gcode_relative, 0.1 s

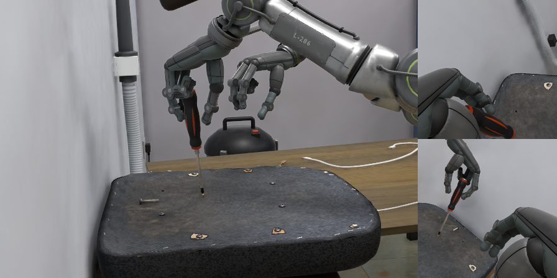R 829 -82 374, 27 41 -87, 70 54 47, 44, tips 18 24 148, 28 86 149, 8 86 149, -12 48 79, -26 47 71. L 912 176 413, 9 2 -100, -90 43 -7, 34, tips 17 -29 148, 28 -82 149, 7 -82 149, -11 -48 78, -26 -47 69. Camera 677 1450 672, 16 -96 -23, -99 -15 -4

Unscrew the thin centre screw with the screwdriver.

T1 G91 G1 X0.0 Y0.0 Z0.0 A0.0 B0.0 C0.0 S44.3
T2 G91 G1 X0.0 Y0.0 Z0.0 A0.2 B-0.1 C-0.6 S34.4
